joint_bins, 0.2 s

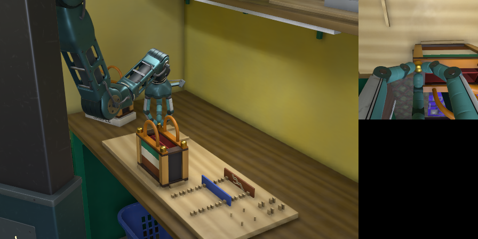R joints 11 13 96 21 -75 148, 508 -42 173, -1 0 -100, -93 -38 1, 13, tips 0 -15 153, 13 7 152, -13 7 153. Torso joints 823. Base. Camera -844 -684 813, 85 36 -39, 38 -92 -1

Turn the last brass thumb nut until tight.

138 138 116 167 96 59 22 128 128 128 128 128 128 128 128 128 128 128 128 128
